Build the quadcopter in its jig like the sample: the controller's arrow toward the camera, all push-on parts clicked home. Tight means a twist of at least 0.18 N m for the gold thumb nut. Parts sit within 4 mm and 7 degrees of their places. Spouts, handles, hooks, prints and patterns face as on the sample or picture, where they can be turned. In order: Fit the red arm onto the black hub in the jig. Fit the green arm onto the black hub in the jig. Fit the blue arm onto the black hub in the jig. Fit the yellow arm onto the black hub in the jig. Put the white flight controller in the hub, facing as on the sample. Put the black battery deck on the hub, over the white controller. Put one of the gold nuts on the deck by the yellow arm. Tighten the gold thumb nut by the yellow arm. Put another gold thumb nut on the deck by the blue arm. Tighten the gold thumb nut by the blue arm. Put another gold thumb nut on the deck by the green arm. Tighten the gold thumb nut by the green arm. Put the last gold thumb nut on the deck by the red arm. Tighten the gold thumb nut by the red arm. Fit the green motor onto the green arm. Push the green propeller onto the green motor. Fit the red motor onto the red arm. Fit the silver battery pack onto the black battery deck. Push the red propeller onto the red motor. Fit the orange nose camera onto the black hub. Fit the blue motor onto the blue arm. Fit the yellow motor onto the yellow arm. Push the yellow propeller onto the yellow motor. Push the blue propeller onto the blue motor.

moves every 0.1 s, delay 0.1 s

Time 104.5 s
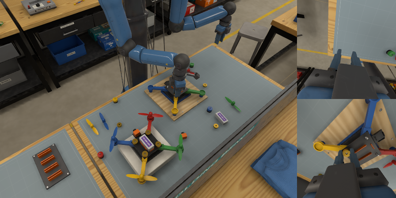C552 R542712429500600500495500600023e474665470 L622705539500600500422500438033e545667532

R500500500500519500500
R500500500500505500500
hold
hold
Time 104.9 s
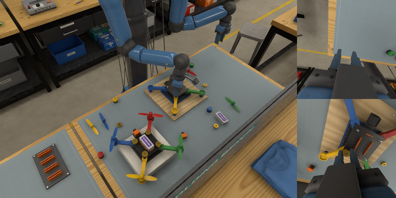C552 R542712429500600500531500595023e474665470 L622705539500600500422500438033e545667532

R500500500500500500510
hold
hold
hold
hold
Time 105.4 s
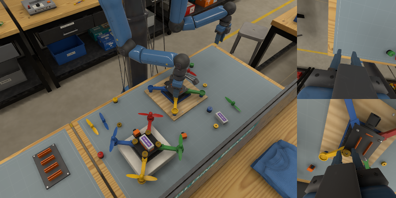C552 R542712429500600500531500595033e474665470 L622705539500600500422500438033e545667532

hold
R500500500500488500500
R500500500500467500500
R500499500500452500500
R500499501500448500500
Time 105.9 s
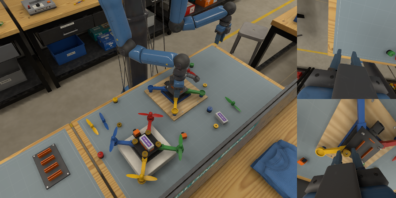C552 R542712429500600500488500599033e474665470 L622705539500600500422500438033e545667532

R500499500500448500500
R499500500500448500500
R499500500500447500500
R500500500500447500500
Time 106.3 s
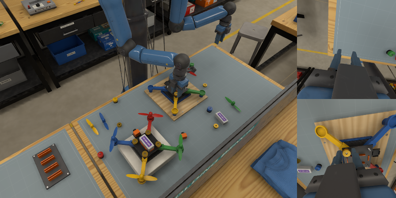C552 R541712430500600500420500560033e474665470 L622705539500600500422500438033e545667532

R500500500500448500500
R500500500500448500500
R500499500500448500500
R500499500500448500500
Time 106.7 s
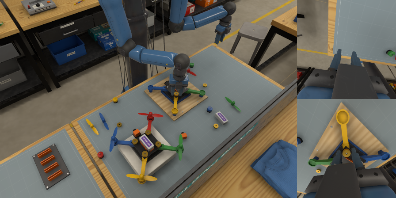C552 R542712429500600500401500484033e474665470 L622705539500600500422500438033e545667532

R500500500500447500500
R500500500500447500500
R500500500500448500500
R500500500500448500500
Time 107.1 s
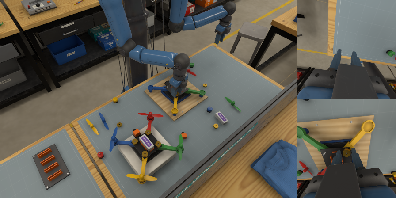C552 R542712429500600500443500418033e474665470 L622705539500600500422500438033e545667532

R500500500500448500500
R500499500500448500500
R500499500500447500500
R500500500499447500500
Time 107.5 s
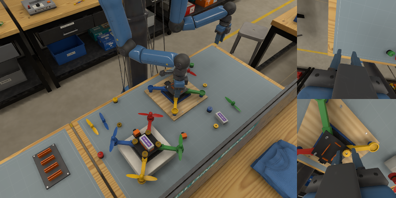C552 R542712429500600500520500402033e474665470 L622705539500600500422500438033e545667532

R500500501499448500500
R499500501500448500500
R499500500500448500500
R500500499500448500500
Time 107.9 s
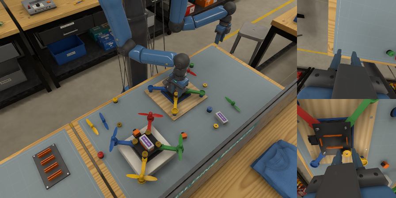C552 R541712430500600500584500446033e474665471 L622705539500600500422500438033e545667532

R500499500500447500500
R500499500500447500500
R500500500500460500500
R500500500500481500500
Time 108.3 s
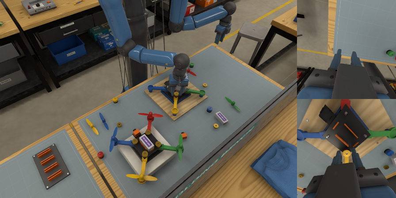C552 R542712429500600500599500517033e474665470 L622705539500600500422500438033e545667532

hold
hold
R500500500500501500484
hold
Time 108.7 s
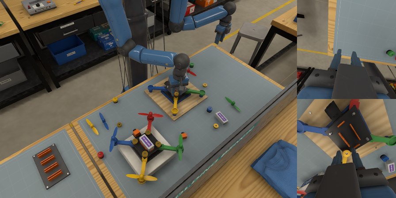C552 R542712429500600500598500521033e474665470 L622705539500600500422500438033e545667532

hold
hold
R500499500500503500500
R500500500500522500500
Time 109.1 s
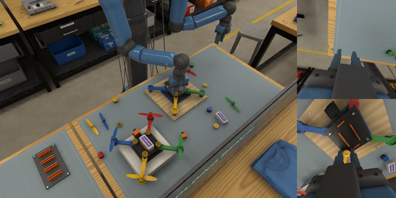C552 R542712429500600500598500520025e474665470 L622705539500600500422500438033e545667532

R500500500500543500500
R500500500500551500490
R500500500500552500500
R500500500500552500500
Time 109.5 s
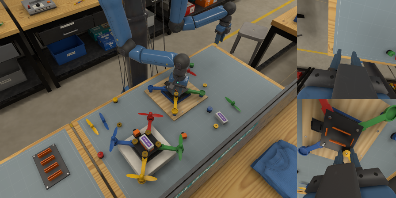C552 R542712429500600500586500449025e474665470 L622705539500600500422500438033e545667532

R500500501500552500500
R500500501500553500500
R500500500500553500500
R500500500500552500500
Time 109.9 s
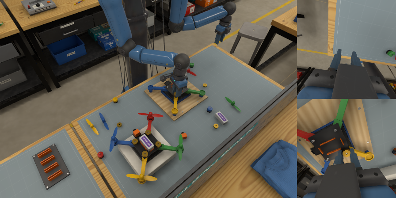C552 R542712429500600500523500403024e474665470 L622705539500600500422500438033e545667532

R500500501500552500500
R500500501500553500500
R500500501500553500500
R500500501500552500500
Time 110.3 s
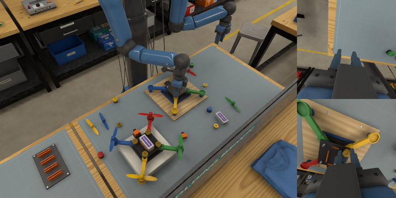C552 R542712429500600500446500416024e474665470 L622705539500600500422500438033e545667532

R500500501500552500500
R500499501500552500500
R500499501500553500500
R500500501500553500500
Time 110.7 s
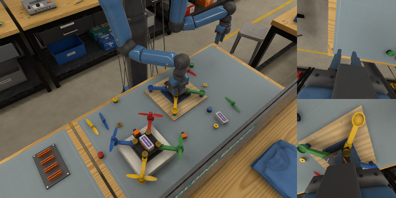C552 R542712429500600500402500481024e474665470 L622705539500600500422500438033e545667532

R500500501500552499500
R500499501500552499500
R500499501500553500500
R500500500501553500500
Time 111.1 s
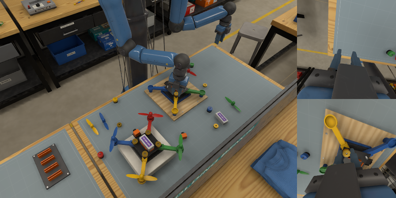C552 R542712429500600500418500558024e474665470 L622705539500600500422500438033e545667532

R500500500500552499500
R500499501500552500500
R500499501500552500500
R500499500500553500500
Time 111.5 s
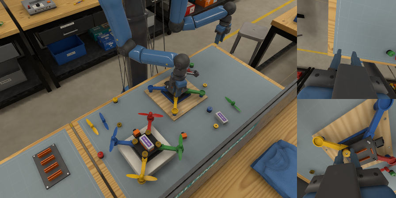C552 R542712429500600500485500599024e474665470 L622705539500600500422500438033e545667532

R500499500500549500500
R500499500500530500500
hold
hold
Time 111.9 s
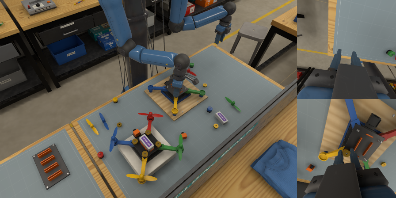C552 R542712429500600500531500595024e474665470 L622705539500600500422500438033e545667532

hold
hold
hold
R500498501
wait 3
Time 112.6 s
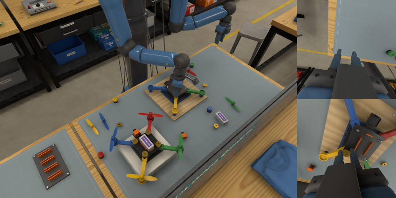C552 R542712430500600500531500595024e474665470 L622705539500600500422500438033e545667532

R500499500500501500510
R500499500500501500509
hold
hold
hold
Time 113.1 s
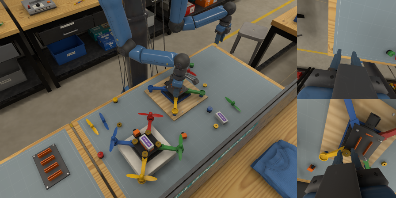C552 R542712430500600500532500595033e474665470 L622705539500600500422500438033e545667532

hold
R500500500500488500500
R500500500500466500500
R499499500500452500500
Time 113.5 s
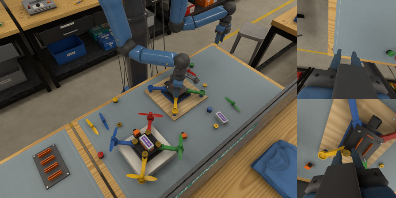C552 R542712430500600500508500600033e474665470 L622705539500600500422500438033e545667532

R499499500500448500500
R500500500500448500500
R500500501500448500500
R500500501500448500500
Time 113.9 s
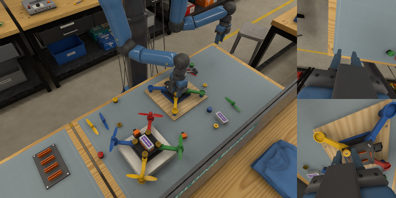C552 R542712430500600500434500575033e474665471 L622705539500600500422500438033e545667532

R500500500500447500500
R500500500500447500500
R500499500500448500500
R500499500500448500500
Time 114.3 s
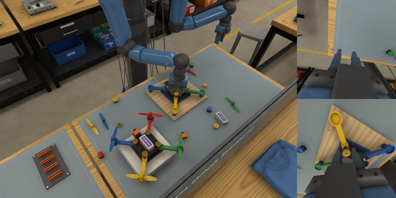C552 R542712430500600500400500505033e474665470 L622705539500600500422500438033e545667532

R500500500500448500500
R500500500500447501500
R500500500500447501500
R500499500500448500500
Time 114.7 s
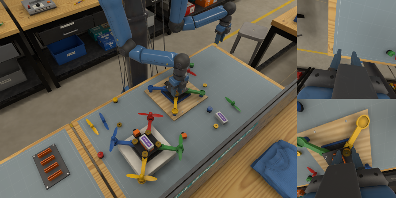C552 R542712430500600500428500431033e474665470 L622705539500600500422500438033e545667532

R500499500500448500500
R499500500500448500500
R499500500500448500500
R500500500500448500500
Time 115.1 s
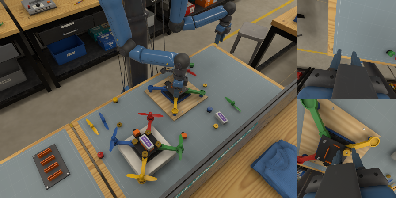C552 R541712430500600500489500401033e474665470 L622705539500600500422500438033e545667532

R500500500500447500500
R500500500500447500500
R500500500500448500500
R500499500500448500500
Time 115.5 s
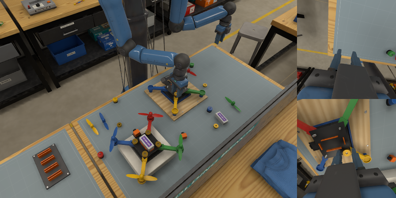C552 R542712430500600500565500424033e474665470 L622705539500600500422500438033e545667532

R500499500500448500500
R500500500500447500500
R500500500500447500500
R500500500500460500500
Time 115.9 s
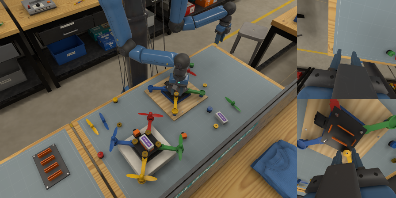C552 R542712430500600500600500494033e474665470 L622705539500600500422500438033e545667532

R500500500500481500500
hold
hold
hold
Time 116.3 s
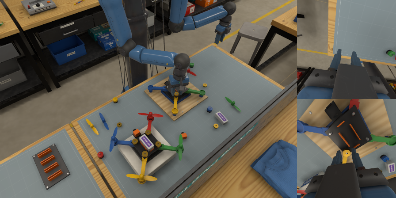C552 R542712429500600500598500521033e474665470 L622705539500600500422500438033e545667532

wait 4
R500500500500500499484
hold
R500500500500500500500
hold
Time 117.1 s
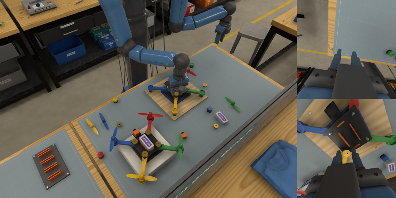C552 R542712429500600500598500520029e474665470 L622705539500600500422500438033e545667532

hold
hold
R500500500500512500491
R500500500500534500500
R500500500500548500500
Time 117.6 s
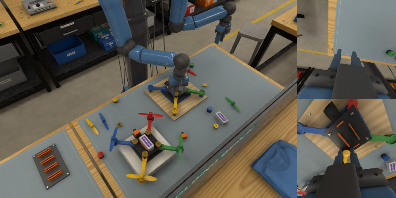C552 R542712429500600500600500506024e474665470 L622705539500600500422500438033e545667532

R500500500500552500500
R500500501500552500500
R500500501500552500500
R499500500500553500500
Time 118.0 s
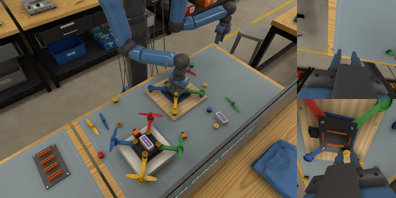C552 R542712430500600500574500433024e474665470 L622705539500600500422500438033e545667532

R499500500500553500500
R499500500500552500500
R500500501500552500500
R500500501500553500500
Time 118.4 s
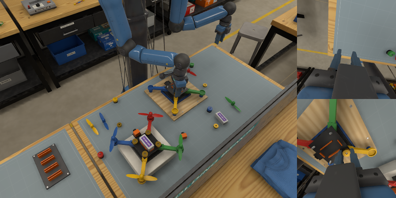C552 R542712429500600500503500400024e474665470 L622705539500600500422500438033e545667532

R500500501500553500500
R500500500500552500500
R500500500500552500500
R500500500500553500500
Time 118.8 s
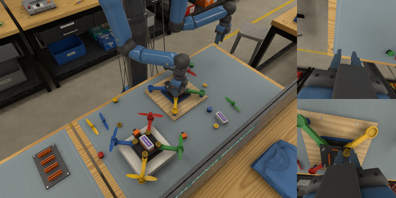C552 R542712429500600500430500429024e474665470 L622705539500600500422500438033e545667532

R500500501500553500500
R500500501500552500500
R500500501500552500500
R500500501500541500500
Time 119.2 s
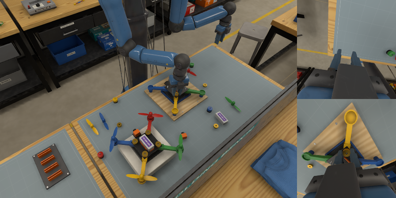C552 R542712429500600500400500501024e474665470 L622705539500600500422500438033e545667532

R500500500500519500500
R499500500500505500500
hold
hold
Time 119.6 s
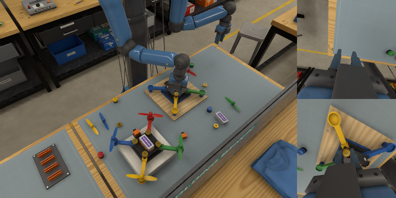C552 R542712430500600500404500529024e474665470 L622705539500600500422500438033e545667532

R500500500500507500500
R500500500500515500500
R499500500500518500500
R499500500500518500500
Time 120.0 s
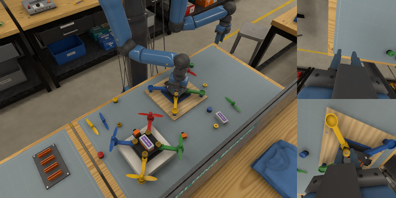C552 R542712430500600500409500542023e474665470 L622705539500600500422500438033e545667532

R500500500500518500500
R500500501500518500500
R500500501500514500500
R500500500500497500500
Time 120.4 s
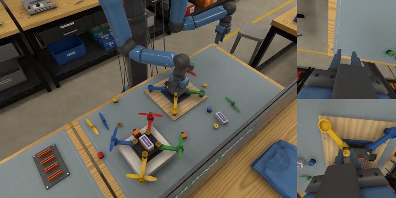C552 R542712429500600500423500564023e474665470 L622705539500600500422500438033e545667532

hold
hold
hold
hold
R500500500500510500500
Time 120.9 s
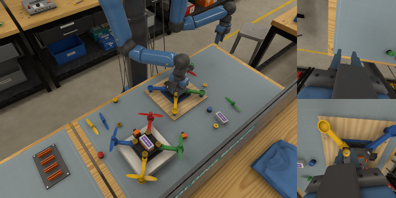C552 R542712429500600500421500561023e474665470 L622705539500600500422500438033e545667532

R500500500500519500500
R500500500500514500500
hold
R499500500500502500500
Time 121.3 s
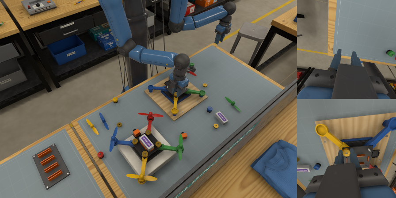C552 R542712429500600500432500574023e474665470 L622705539500600500422500438033e545667532

hold
R500500500500502500500
R500500500500509500500
R500500500500515500500
R500500500500511500500
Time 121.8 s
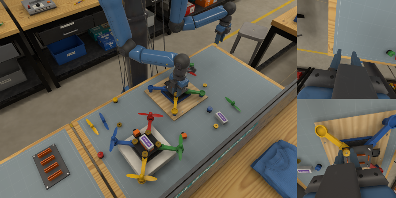C552 R542712429500600500439500579023e474665470 L622705539500600500422500438033e545667532

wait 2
R499500500500502500523
hold
R499500500500501500500
hold
